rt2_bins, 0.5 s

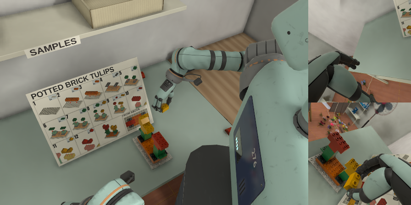R 257 -349 927, -2 -1 -100, 67 74 -1, 26, tips 13 19 104, 20 57 105, 6 58 105. L 386 122 1053, 0 0 -100, -100 0 0, 81, tips 13 10 103, 18 -89 104, 3 -90 105. Base. Camera 226 253 1630, 7 -66 -75, -99 -16 4

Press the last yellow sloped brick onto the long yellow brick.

0 157 183 124 127 129 102 219 128 128 128 128 128 128 128 128 128 128 128 128 128 128 128 0 128 128 128 128 128 128 128 128 128 128 128 128
